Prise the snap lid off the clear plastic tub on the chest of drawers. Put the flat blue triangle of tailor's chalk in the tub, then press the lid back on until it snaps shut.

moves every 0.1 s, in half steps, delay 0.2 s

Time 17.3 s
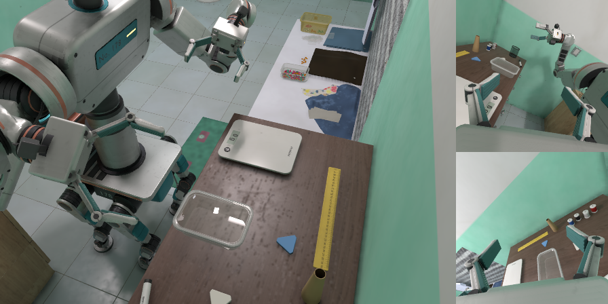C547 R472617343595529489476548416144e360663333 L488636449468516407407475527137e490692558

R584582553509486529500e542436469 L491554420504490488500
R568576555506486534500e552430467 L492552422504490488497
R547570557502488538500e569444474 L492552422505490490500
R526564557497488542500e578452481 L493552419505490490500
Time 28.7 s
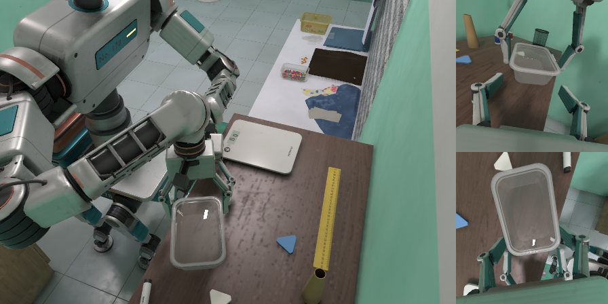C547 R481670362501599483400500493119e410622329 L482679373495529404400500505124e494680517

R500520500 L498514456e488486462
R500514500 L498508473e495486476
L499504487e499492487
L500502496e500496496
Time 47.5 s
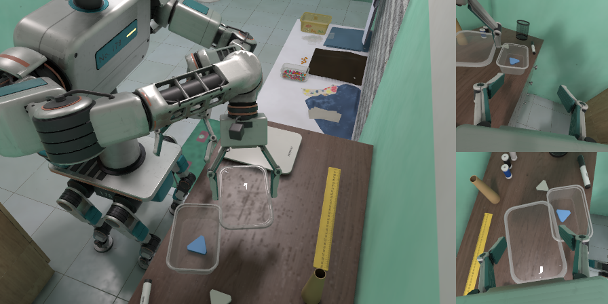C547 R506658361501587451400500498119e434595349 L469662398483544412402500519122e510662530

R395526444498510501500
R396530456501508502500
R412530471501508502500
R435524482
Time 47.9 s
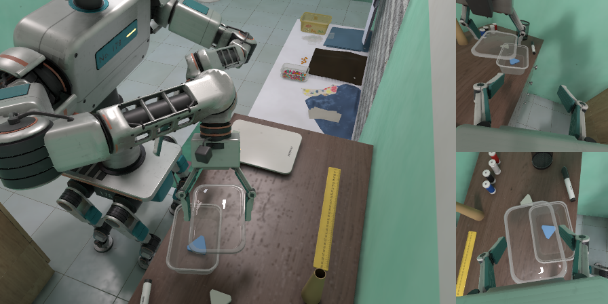C547 R491661351499587450400500502119e423596340 L469662398483544412402500519122e510662530

R463514493
hold
hold
hold
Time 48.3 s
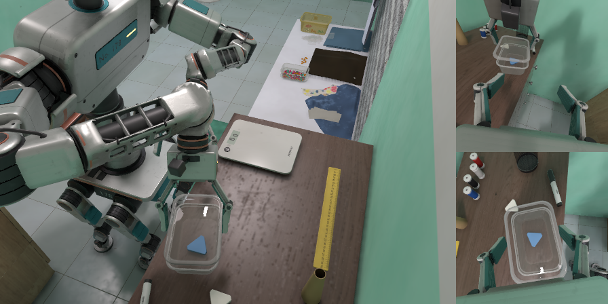C547 R480665348497587450400500505119e412599334 L469662398483544412402500519122e510662530

hold
R502506499
R502514499
R500526500
R499532498
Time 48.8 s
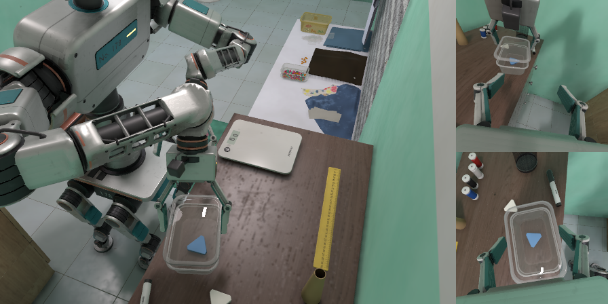C547 R480666348497587450400500505119e412599334 L469662398483544412402500519122e510662530

R499532498
R499526498
R500520500
hold
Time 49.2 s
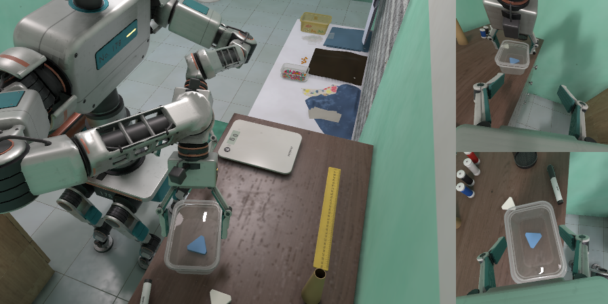C547 R480671348497587450400500505119e413602333 L469662398483544412402500519122e510662530

R500506500
R500504500500500500500
hold
hold
R500508500
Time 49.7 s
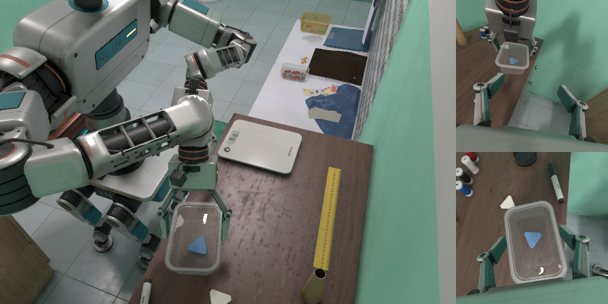C547 R480672348497586450400500505119e414603333 L469662398483544412402500519122e510662530

R500514500
R500522500
R500532500
R500536500
R500540500
hold
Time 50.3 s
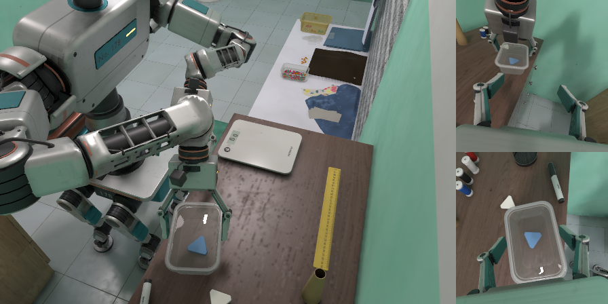C547 R480672348497586449400500505119e414603334 L469662398483544412402500519122e510662530

hold
R499526498
R499514498
R499498498
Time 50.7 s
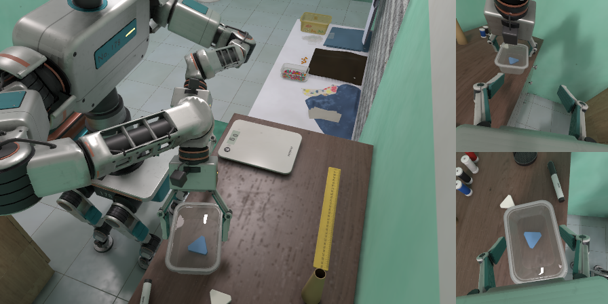C547 R480674348497586449400500505120e415604334 L469662399483544412402500519122e510662530

R499484498
R499478498
R499474498
hold
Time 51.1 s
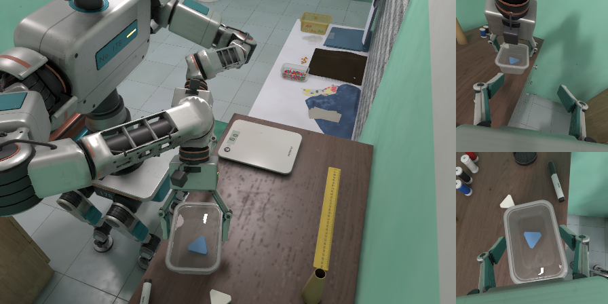C547 R480673348497586450400499505119e414603333 L470662398483544412402500519122e510662529

R500494500
hold
hold
hold
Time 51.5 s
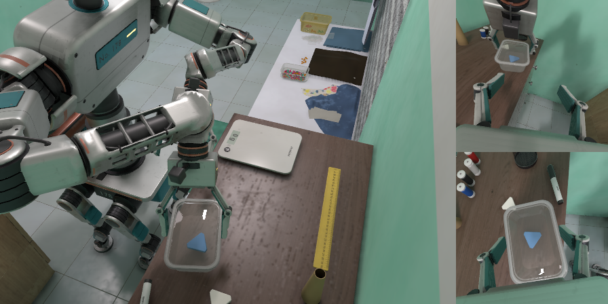C547 R480670348497587450400500505119e413602333 L469662398483544412402500519122e510662529

hold
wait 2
R500504500
hold
hold
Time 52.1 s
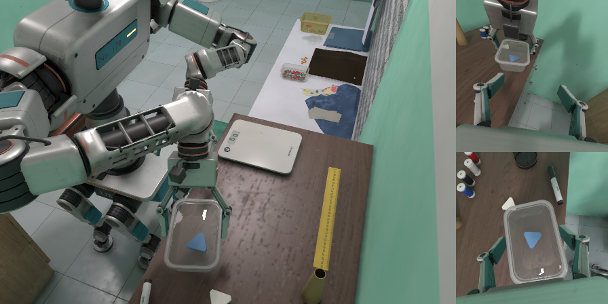C547 R480670348497587450400500505119e413602334 L469662398483544412402500519122e510662530

hold
hold
R501498502500496500500
R503496503500490500500
R507494506500478500500
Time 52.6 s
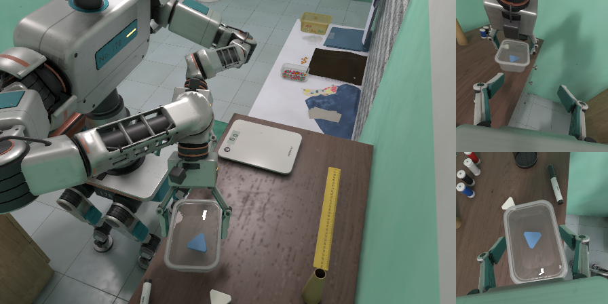C547 R480670348497587450400500505119e413602333 L469662398483544412402500519122e510662530

R510496509500468500500
R511498513500462500500
R512500515500458500500
R515500516500456500500
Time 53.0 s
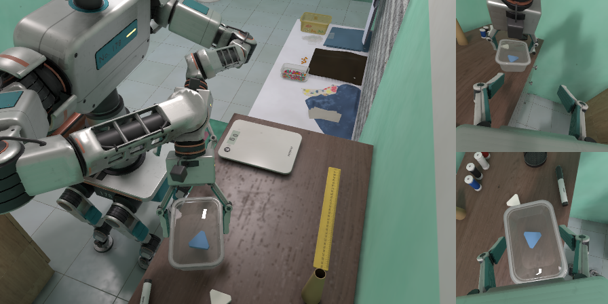C547 R482669349505586450401500489119e411602333 L469662398483544412402500519122e510662530

R515500516500454500500
R515500516500454500500
R512502515500454500500
R512502515500454500500
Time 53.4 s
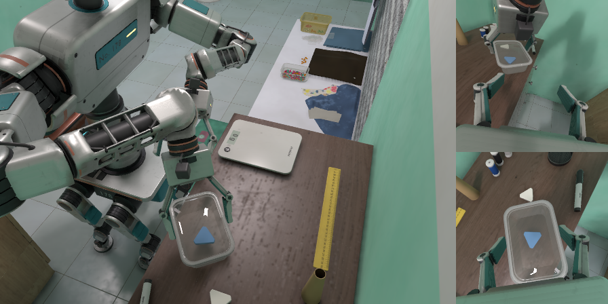C547 R484669352518586453407499463119e406603331 L469662398483544412402500519122e510662530

R512502515502454499500
R515500516502454499500
R515500516501454497500
R513502517499454498500
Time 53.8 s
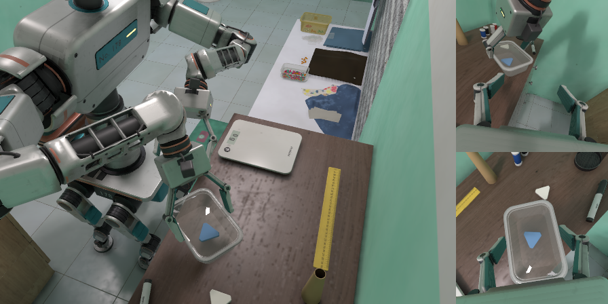C547 R486669354529586459419500442119e402605329 L469662398483544412402500519122e510662530

R513502517500454500500
R513500517500454500500
R513500517500456500500
R512502515500458500500
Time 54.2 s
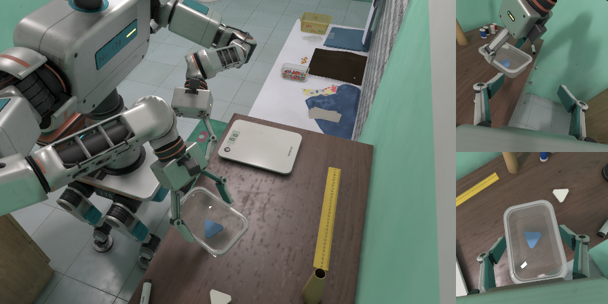C547 R489670357540586470441500420119e395609326 L469662398483544412402500519122e510662530

R509506514502462499500
R508512510502470499500
R505520507502480499500
R503522503
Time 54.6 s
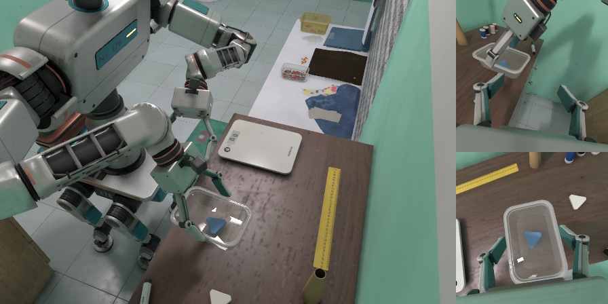C547 R491670359546586480461500408119e391612325 L469662398483544412402500519122e510662530

R501518502500496500517
R500510500
hold
hold
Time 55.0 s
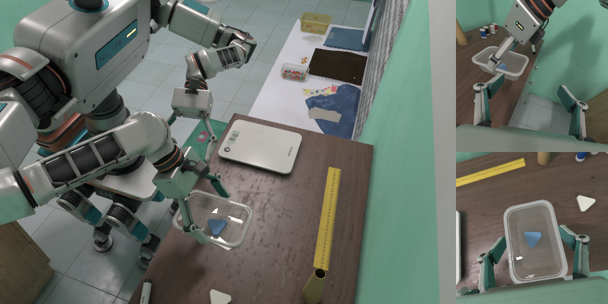C547 R491673360547586483465500406125e390613325 L469662398483544412402500519122e510662530

R500500500
R500490500e501490502
R500476500e499482503
R496452501
R491432504
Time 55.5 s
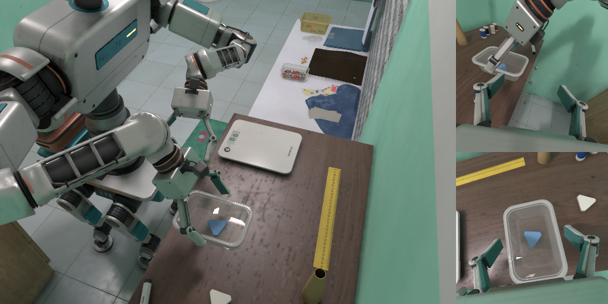C547 R491673360547586483465500406137e390613325 L469662398483544412402500519122e510662530

R483416506
R478412509
R478428509
R483448506
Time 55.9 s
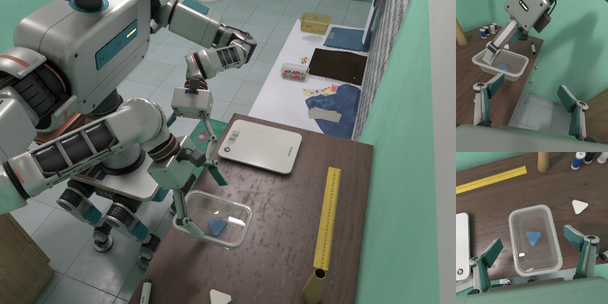C547 R489661361548586483465501406137e388608325 L469662398483544412402500519122e510662530

R491472504
hold
hold
hold
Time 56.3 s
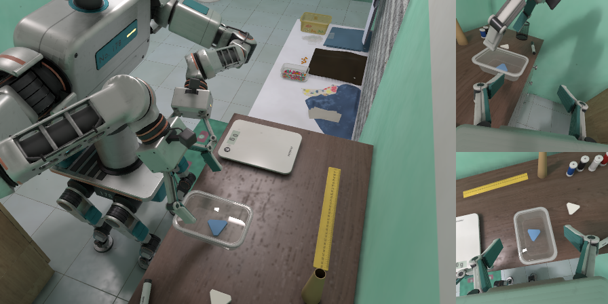C547 R486653362547586483465501406137e386606326 L469662398483544412402500519122e510662530

hold
hold
hold
R500498500
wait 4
